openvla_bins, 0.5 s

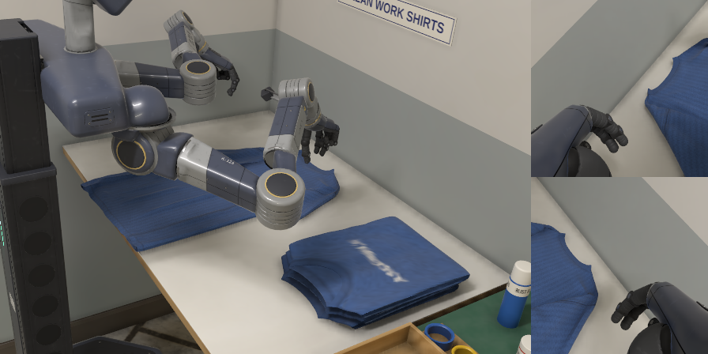R 121 -58 1601, -2 85 52, 60 -40 69, 38, tips 15 20 124, 23 74 126, 6 73 125, -10 40 66, -21 39 60. L -135 -260 1939, 0 87 49, -97 11 -20, 38, tips 15 -20 124, 24 -73 125, 6 -73 125, -10 -40 66, -21 -39 59. Base. Camera 1692, 7 -88 -47

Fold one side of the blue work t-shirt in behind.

127 136 128 132 116 121 100 128 128 128 128 128 128 128 128 128 128 128 128 128 128 128 121 134 132 126 143 133 102 128 128 128 128 128 128 128 128 128 128 128 128 128 128 128 128 128 128
